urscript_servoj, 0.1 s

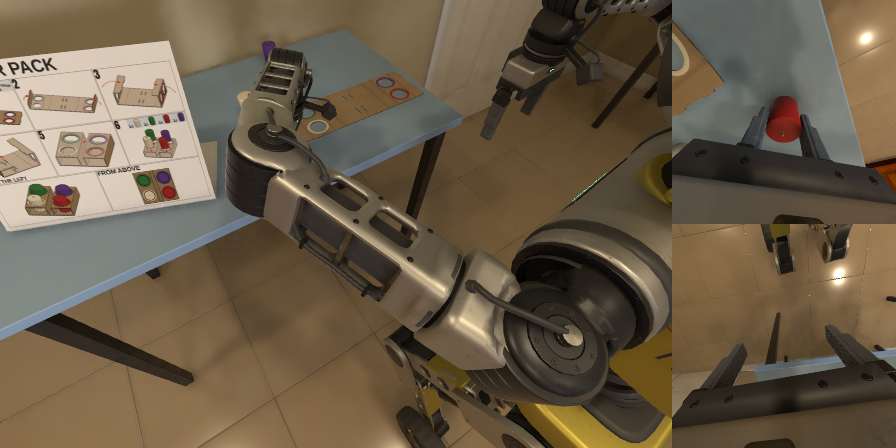R joints 109 50 -83 130 -67 98 -98, 302 -159 954, 0 0 -100, 0 100 0, 110. L joints 100 21 -111 62 -83 78 -97, 592 178 835, 12 12 -99, -68 73 0, 41. Torso joints 291. Base. Camera 87 394 1336, 47 -32 -82, -59 -81 -2
servoj([1.8940, 0.8728, -1.4483, 2.2632, -1.1711, 1.7160, -1.7087]) # right
rq_move(0) # right
servoj([1.7459, 0.3725, -1.9341, 1.0903, -1.4563, 1.3656, -1.6982]) # left
rq_move(161) # left
set_torso([0.291])
set_base([0.000, 0.000, 0.0000])

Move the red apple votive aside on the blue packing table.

rq_move(107) # left
